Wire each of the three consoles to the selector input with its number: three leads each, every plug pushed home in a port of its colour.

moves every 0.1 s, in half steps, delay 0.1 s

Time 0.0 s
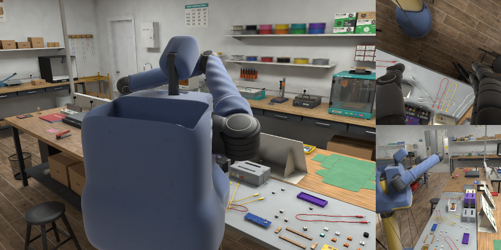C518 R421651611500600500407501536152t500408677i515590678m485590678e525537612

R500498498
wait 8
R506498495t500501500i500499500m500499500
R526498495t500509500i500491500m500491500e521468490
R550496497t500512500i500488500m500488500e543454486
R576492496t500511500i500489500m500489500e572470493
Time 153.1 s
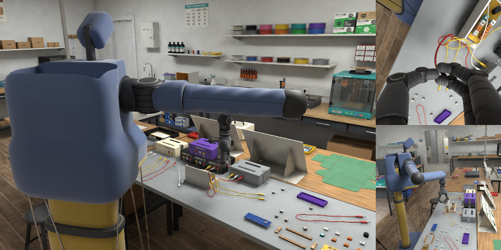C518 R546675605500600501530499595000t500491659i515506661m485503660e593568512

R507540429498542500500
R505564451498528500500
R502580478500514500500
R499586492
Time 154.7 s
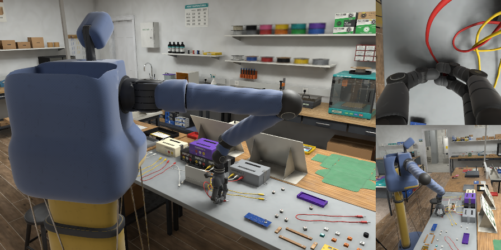C518 R538723600501600500551500586000t500491659i515504660m485502658e596571535

hold
R496502498
R496498498m500499501
Rt500497500i500505500m500506502
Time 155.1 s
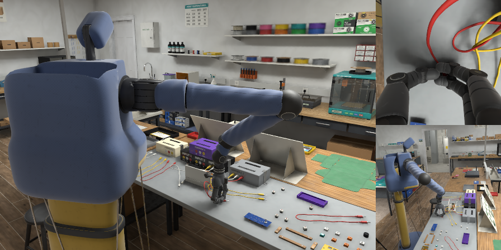C518 R538723600500600500551500586000t500491659i515504660m485502659e596571535

Rt500486502i500513500m500517502
Rt500481500i500525501m500521501
R498498498t500481500i500522500m500527501
Rt500488499i500515500m500523501
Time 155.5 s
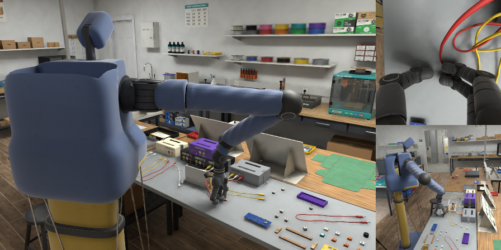C518 R538723600500600500551500586025t500474659i515524660m485520659e596571535

Rm500518501
Rm500512500
hold
Rm500504501
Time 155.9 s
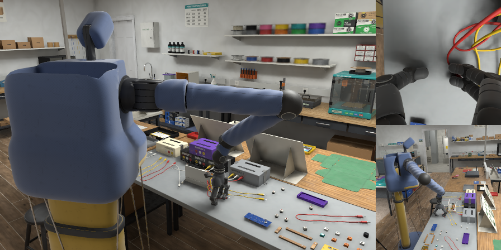C518 R538723600500600500551500586044t500468659i515530660m485538659e596571535

R498494500m500498501
R498478500m500495501
R498458498t500505500i500496500m500493500
R502442496t500512500i500488500m500486500
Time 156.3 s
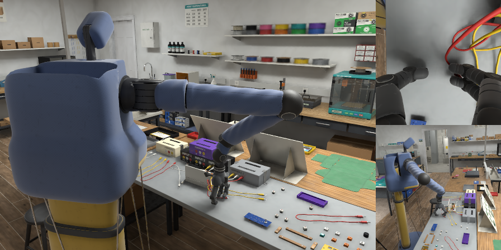C518 R538718600500600500551500586041t500469659i515530660m485534660e596570531

R511436489i500488500
R526436481t500508500i500495500m500488500
R542442474t500499500i500496500m500495500
R541452472t500498500m500495500
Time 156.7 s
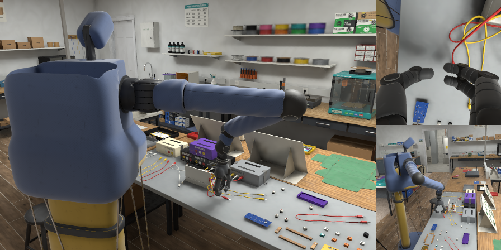C518 R544705596500600500551500586019t500479659i515520660m485521660e593567515

R532464479t500500499
R517480488t500500499m500499500
R504492496t500501499i500498499m500498499
Rt500503500i500499500m500499500
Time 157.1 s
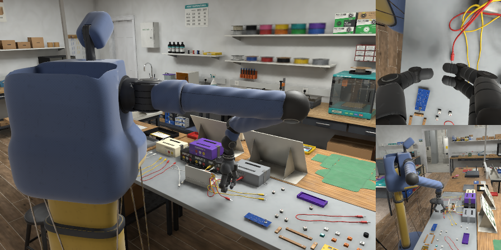C518 R549700593500600500551500586017t500478658i515518660m485519660e591566507

R498498500t500501500i500499500
Rt500502499i500499499m500498499
Rt500501500i500501500m500499500
Rt500501501
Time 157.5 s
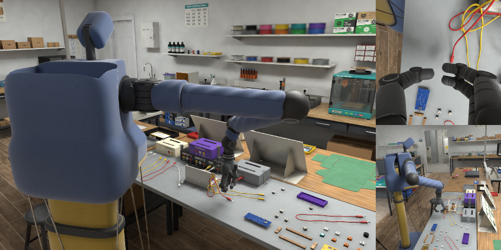C518 R549701594500600500551500586014t500480658i515517660m485517659e591566507

Rm500501501
R498498498
hold
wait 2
R511496507500502498500
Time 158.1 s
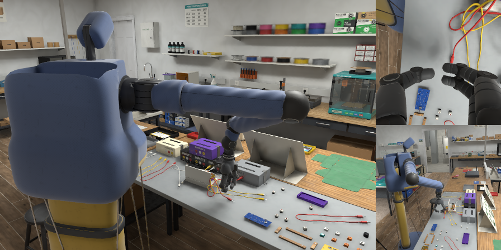C518 R549701593500600500551500586014t500481659i515518660m485518660e591566507

R525500514500504498500
R538520522500508500500
R545542526500510500500
R536544522
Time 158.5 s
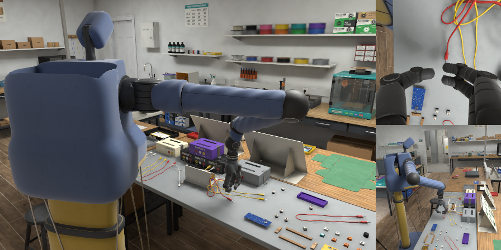C518 R557706598500600499556501583014t500481659i515518660m485518660e593567512

R523532514502504500500
R509514505
R500502498
hold
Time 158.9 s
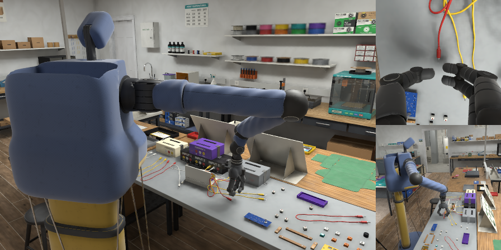C518 R560711600500600500557500582014t500481659i515518660m485518660e593567514

hold
hold
hold
hold
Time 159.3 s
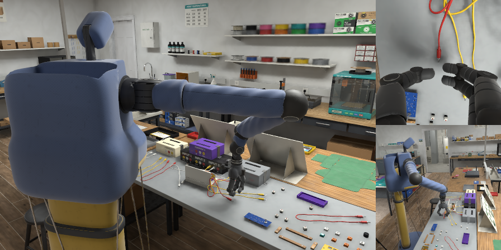C518 R560711600500600500557500582014t500481659i515518660m485518660e593567514

R498496500
hold
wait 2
R505492493507498511500
R513490489514496523500
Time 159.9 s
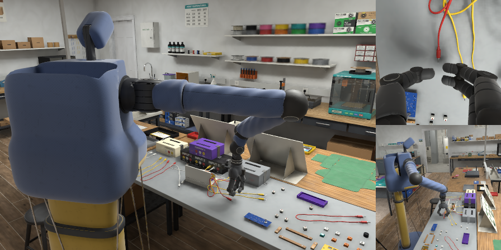C518 R560711601499600501557500582014t500481659i515518660m485518660e592567511

R517496484519496526500
R515504488519496524500
R508504495512498515500
hold
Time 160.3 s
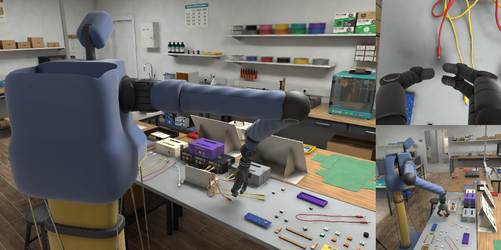C518 R564711598481598512554500584014t500481659i515518660m485518660e589565499

hold
hold
hold
R498496496
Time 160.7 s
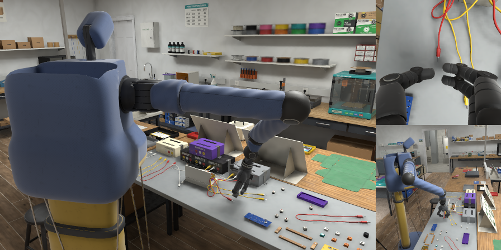C518 R564711599480597513554500584014t500481659i515518660m485518660e589565498

R497496494
hold
hold
hold
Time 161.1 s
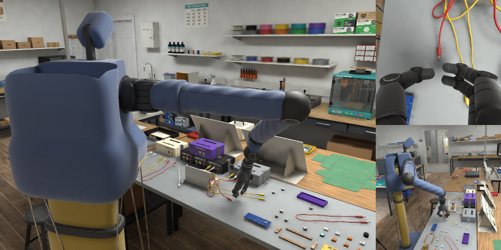C518 R564711598480597513555500584014t500481659i515518660m485518660e588565498

R485496508
R470496517e506506518
R454502527e511508533
R445510534e515510549
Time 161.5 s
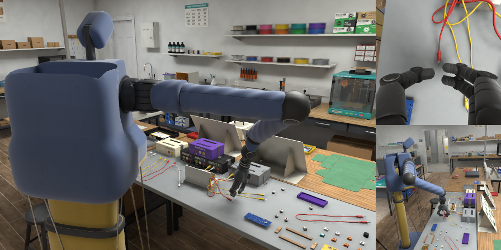C518 R558711602480597513554500584014t500481659i515518660m485518660e590566502

R452516527
R468516519
R482510506
hold
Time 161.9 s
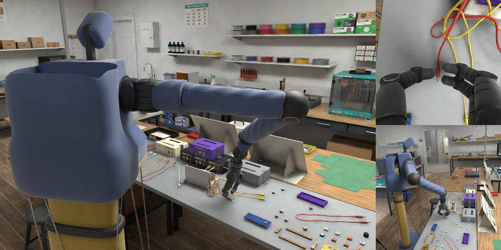C518 R551715606480597512554500584014t500481659i515518660m485518660e592567511

hold
hold
hold
hold
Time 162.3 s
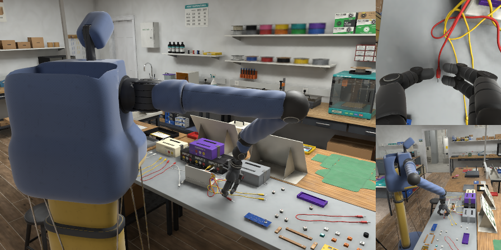C518 R551715606480597513555500584014t500481659i515518660m485518660e592567510

R498498502
R498498502
hold
hold
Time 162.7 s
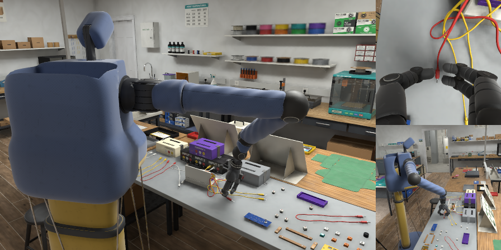C518 R551715607480597513554500584014t500481659i515518660m485518660e592567511

R500514498502500504500
R500530498505500506500
R496530500
R494522501502500502500
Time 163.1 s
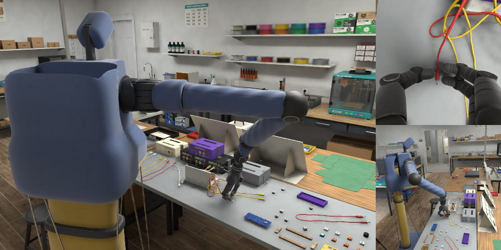C518 R551720607478596514554500584014t500481659i515518660m485518660e593568514

R494512501
hold
hold
Rt500504500i500496500m500496500
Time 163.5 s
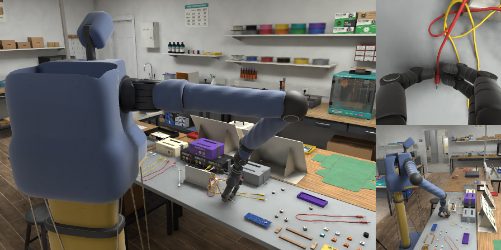C518 R550722607477596515554500584014t500481659i515518660m485518660e593568515

R498496498t500505500i500495500m500495500
Rt500505500i500495500m500495500
Rt500504500i500495500m500495500
Rt500504500i500495500m500495500
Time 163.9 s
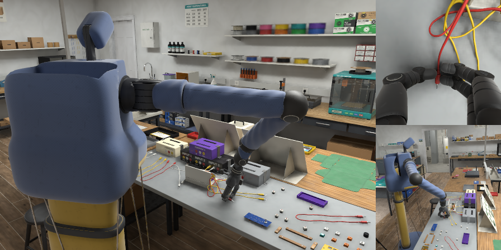C518 R550722607477596515554500584004t500486659i515513660m485513661e593568515

Rt500499500i500495500m500500499
Rt500500499i500500499m500498499
Rt500503498i500499499m500496498
Rt500505498i500499499
